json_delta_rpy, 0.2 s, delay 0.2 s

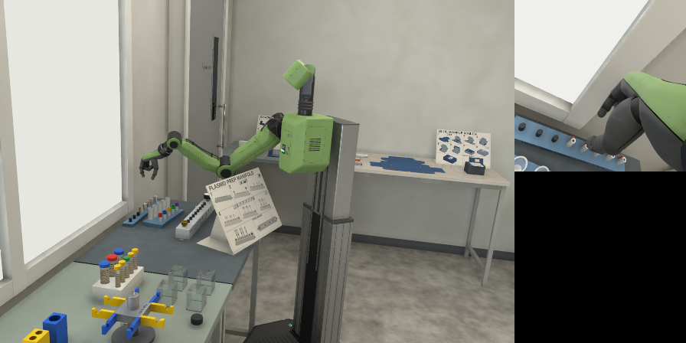R 628 -416 211, 10 -6 -99, 73 -68 11, 21, tips 15 22 124, 15 71 126, 6 44 74, -10 40 66. Base. Camera 1048 1674 803, -41 -87 -25, -91 41 6

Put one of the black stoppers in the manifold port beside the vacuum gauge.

{"arm": {"position": {"x": 26.9, "y": 20.3, "z": -35.3}, "rotation": {"roll": -0.1, "pitch": 0.4, "yaw": 5.1}}}
